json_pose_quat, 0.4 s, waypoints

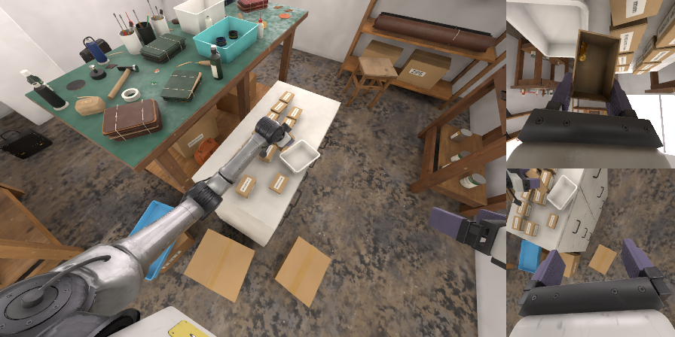R 470 -310 380, 57 33 -75, 42 -90 -8, 94. L 717 111 150, 62 -26 -74, 51 85 12, 54. Base. Head 26 60. Camera 220 29 720, 45 22 -87, 43 -90 0
{"right": {"position": [0.470, -0.310, 0.380], "rotation": [0.113, -0.917, -0.189, -0.332], "gripper": 0.094}, "left": {"position": [0.717, 0.111, 0.150], "rotation": [0.362, 0.268, 0.892, -0.039], "gripper": 0.054}, "base": [0.000, 0.000, 0.000], "head": [0.450, 1.051]}

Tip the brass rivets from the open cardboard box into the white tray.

{"right": {"position": [0.470, -0.311, 0.380]}, "left": {"position": [0.726, 0.059, 0.148], "rotation": [0.482, 0.218, 0.843, -0.096], "gripper": 0.051}}
